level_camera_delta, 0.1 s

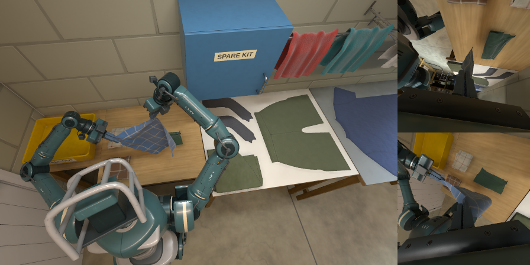R -182 636 438, -44 90 0, 64 31 70, 2. L -391 807 404, 69 71 -10, 9 6 99, 2. Base. Camera 1080, 2 87 49, 100 -2 0

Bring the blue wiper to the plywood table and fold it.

R518507507498506508499 L497478509501497513498 B500500500
